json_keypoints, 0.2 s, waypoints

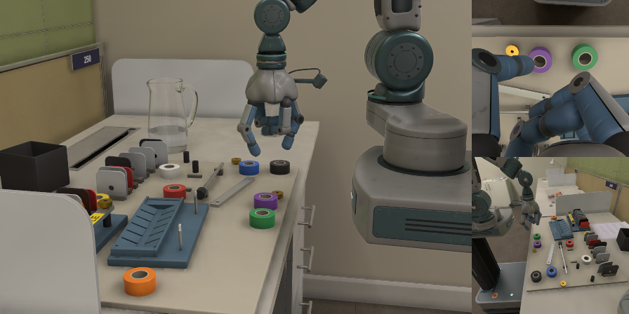R 352 -100 159, -1 0 -100, 67 74 -1, 59, tips 0 -39 157, -18 0 123, 0 39 157, 22 0 95. Base. Camera 138 1038 480, 24 -93 -29, -97 -24 -1
{"arm": {"points": [352.9, -99.3, 279.2, 325.9, -129.1, 159.5, 378.5, -70.4, 159.0], "thumb": [0.0, -38.8, 157.4], "index": [-17.9, 0.0, 122.9], "middle": [0.0, 39.1, 157.3], "ring": [22.1, 0.0, 94.5]}, "base": [0.0, 0.0, 0.000]}

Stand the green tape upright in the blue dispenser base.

{"arm": {"points": [353.4, -64.4, 242.3, 323.4, -90.3, 122.4, 383.4, -38.9, 122.3], "index": [-24.5, 0.0, 111.1], "middle": [0.0, 39.8, 157.4], "ring": [23.8, 0.0, 98.7]}}
